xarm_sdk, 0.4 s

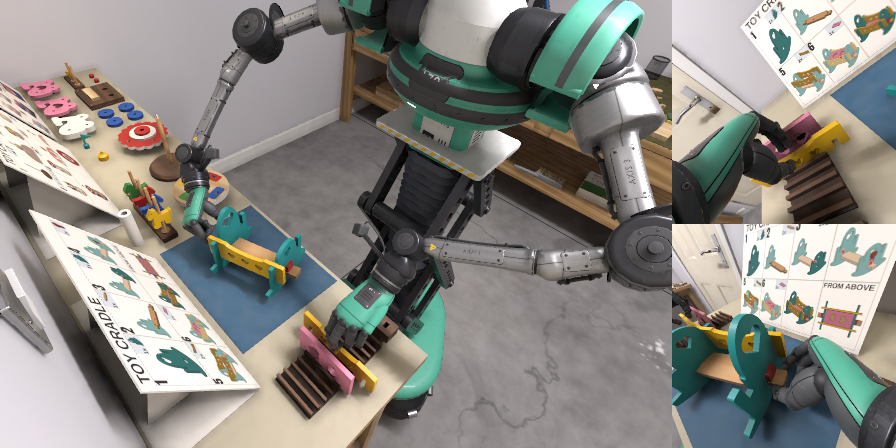R 454 -256 45, -23 67 -70, 94 33 0, 11, tips 16 29 124, 16 65 125, 7 45 62, -10 43 56, -22 42 51. L 435 130 76, 22 0 -98, -98 1 -22, 18, tips 15 -31 125, 23 -63 126, 7 -63 125, -10 -40 66, -21 -39 60. Base. Camera 721 341 747, -52 -46 -72, -71 71 6
right.set_servo_cartesian([453.8, -255.8, 44.8, -179.9, -45.4, 109.0])
right.set_gripper_position(99)
right.move_thumb(15.7, 28.7, 124.3)
right.move_index(15.7, 64.9, 125.0)
right.move_middle(6.9, 44.8, 62.5)
right.move_ring(-9.9, 43.1, 55.6)
right.move_little(-21.9, 41.9, 51.1)
left.set_servo_cartesian([435.4, 130.1, 75.8, -167.2, 0.4, -90.8])
left.set_gripper_position(155)
left.move_thumb(14.8, -30.5, 124.7)
left.move_index(23.4, -63.2, 125.8)
left.move_middle(6.7, -62.9, 125.0)
left.move_ring(-10.0, -40.0, 66.1)
left.move_little(-21.4, -39.2, 59.8)
base.move(0.0, 0.0, 0.0)

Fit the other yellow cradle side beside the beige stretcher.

right.set_servo_cartesian([453.7, -255.5, 45.2, -179.9, -45.4, 109.0])
right.set_gripper_position(0)
right.move_thumb(16.8, 38.9, 121.9)
right.move_index(16.7, 55.1, 122.5)
right.move_middle(6.9, 44.8, 62.4)
right.move_ring(-10.2, 42.5, 55.8)
right.move_little(-21.4, 41.5, 51.1)
left.set_servo_cartesian([438.9, 131.6, 64.3, -166.1, -0.1, -90.2])
left.set_gripper_position(158)
left.move_thumb(14.9, -29.9, 125.0)
left.move_middle(6.7, -63.0, 125.0)
left.move_ring(-10.0, -40.1, 66.3)
left.move_little(-21.2, -39.2, 59.8)
base.move(0.2, -0.2, 0.0)
